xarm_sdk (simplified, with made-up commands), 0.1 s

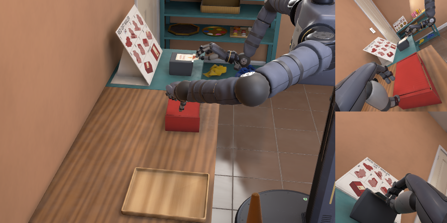R 503 -463 884, 91 1 -42, 42 1 91, 0, tips 15 43 124, 23 54 125, 6 54 125, -10 41 58, -21 40 52. L 529 108 936, 12 -35 -93, -30 88 -37, 37, tips 15 -21 124, 24 -73 125, 6 -73 125, -10 -40 66, -22 -39 60. Base. Camera 361 1552 1763, 13 -85 -51, -99 -15 0
right.set_servo_cartesian([502.8, -463.5, 884.4, 114.9, 0.0, 90.7])
right.set_gripper_position(0)
right.move_thumb(15.1, 42.7, 123.7)
right.move_index(23.1, 53.8, 125.1)
right.move_middle(5.6, 54.1, 125.0)
right.move_ring(-9.8, 41.0, 57.6)
right.move_little(-21.3, 40.2, 52.4)
left.set_servo_cartesian([529.0, 107.7, 935.8, -158.2, 0.1, -160.8])
left.set_gripper_position(324)
left.move_thumb(15.1, -21.0, 124.2)
left.move_index(23.5, -72.5, 125.1)
left.move_middle(6.3, -72.6, 125.4)
left.move_ring(-10.1, -40.4, 66.5)
left.move_little(-21.7, -39.1, 59.9)
base.move(0.0, 0.0, 0.0)

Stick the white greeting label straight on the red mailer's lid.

right.set_servo_cartesian([489.5, -463.3, 899.2, 114.9, 0.0, 90.7])
right.move_thumb(16.9, 52.2, 119.8)
right.move_index(22.2, 46.2, 122.3)
right.move_middle(5.7, 47.3, 122.0)
right.move_ring(-9.8, 41.8, 55.8)
right.move_little(-21.4, 41.2, 51.5)
left.set_servo_cartesian([527.7, 107.9, 936.8, -158.2, 0.2, -160.8])
left.set_gripper_position(322)
left.move_thumb(14.5, -21.4, 125.0)
left.move_index(23.5, -72.6, 125.0)
left.move_middle(6.2, -72.8, 125.4)
left.move_ring(-10.1, -40.4, 66.6)
left.move_little(-20.7, -39.2, 59.1)
base.move(-0.1, 0.0, 0.0)
